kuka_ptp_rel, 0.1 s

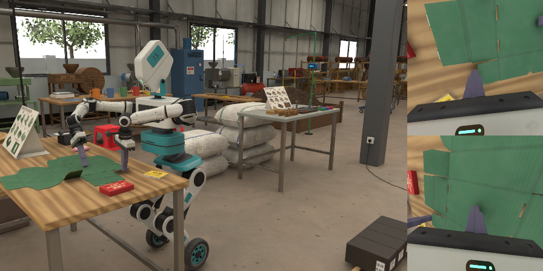R joints 99 27 -106 77 -60 56 -133, 559 -29 17, 6 50 -86, -10 -86 -50, 0. L joints 114 46 -117 98 -67 73 -144, 473 211 28, -2 -15 -99, -15 -98 16, 0. Torso joints 228. Base. Camera 1410 1633 556, -72 -67 -21, -68 73 0

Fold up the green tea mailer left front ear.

R: PTP_REL {A1 -0.04, A2 0.00, A3 0.01, A4 -0.06, A5 0.03, A6 0.02, A7 -0.07}
R: GRIP(0.2)
L: PTP_REL {A1 -1.06, A2 1.50, A3 1.57, A4 -0.99, A5 2.90, A6 -0.19, A7 -2.46}
